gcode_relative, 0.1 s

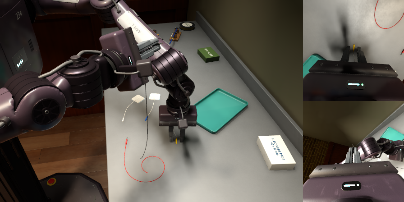R 495 -125 375, 56 82 -10, 28 -31 -91, 4. L 564 -57 12, 0 0 -100, -100 2 0, 22. Camera 502 -642 636, -2 78 -63, 100 1 -2

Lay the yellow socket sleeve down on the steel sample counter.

T1 G91 G1 X0.0 Y0.0 Z0.0 A0.0 B0.0 C0.0 S0.0
T2 G91 G1 X-0.4 Y0.2 Z5.8 A0.0 B0.0 C0.0 S22.2
